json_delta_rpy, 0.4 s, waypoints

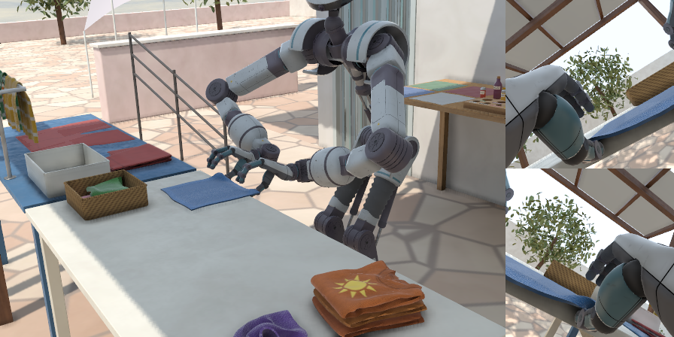R 609 -126 30, 86 0 -50, 50 0 86, 56, tips 21 20 153, 30 96 155, 5 96 154. L 606 87 30, 86 -1 -50, -50 1 -86, 55, tips 21 -20 153, 30 -96 155, 6 -96 155. Base. Camera 1637 1887 747, -48 -82 -30, -85 52 -5

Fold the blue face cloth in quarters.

{"right": {"position": {"x": 5.3, "y": 0.1, "z": 14.0}, "rotation": {"roll": 0.0, "pitch": 2.4, "yaw": 0.0}, "thumb": {"thumb_x": 0.2, "thumb_y": -0.3, "thumb_z": 0.0}, "index": {"index_x": 0.0, "index_y": 0.1, "index_z": 0.0}, "middle": {"middle_x": 0.0, "middle_y": 0.1, "middle_z": 0.0}}, "left": {"position": {"x": 4.9, "y": -0.1, "z": 14.2}, "rotation": {"roll": 0.1, "pitch": 3.1, "yaw": 0.0}, "grip": 0.47, "thumb": {"thumb_x": 0.2, "thumb_y": 0.3, "thumb_z": 0.0}, "index": {"index_x": 0.0, "index_y": -0.1, "index_z": 0.0}, "middle": {"middle_x": 0.0, "middle_y": -0.1, "middle_z": 0.0}}}
